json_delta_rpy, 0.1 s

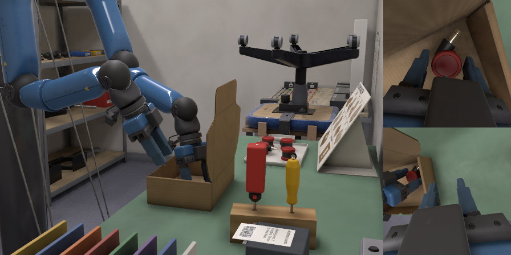R 494 -244 179, 43 23 -88, -1 -97 -26, 35. L 537 -67 41, 25 -18 -95, -59 -80 0, 62. Base. Camera 874 -1248 486, -28 93 -22, 96 29 0

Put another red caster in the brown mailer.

{"left": {"position": {"x": -0.2, "y": 0.3, "z": 5.4}}}
